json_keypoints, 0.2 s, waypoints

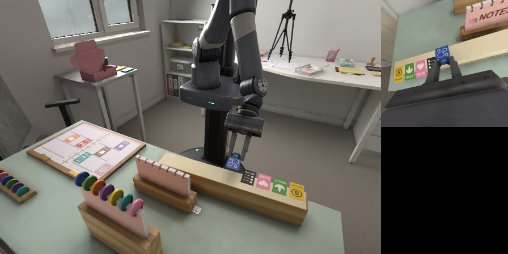R 505 313 901, 74 6 -67, 8 -100 0, 26. Base. Camera 977 420 1293, -74 -41 -53, -48 88 -1
{"arm": {"points": [416.0, 306.4, 981.8, 502.7, 336.5, 901.1, 506.4, 290.4, 901.3]}, "base": [0.0, 0.0, 0.000]}

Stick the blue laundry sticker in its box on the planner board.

{"arm": {"points": [423.1, 278.6, 990.4, 506.1, 304.0, 904.4, 509.3, 257.9, 906.3]}, "base": [0.0, 0.1, 0.000]}
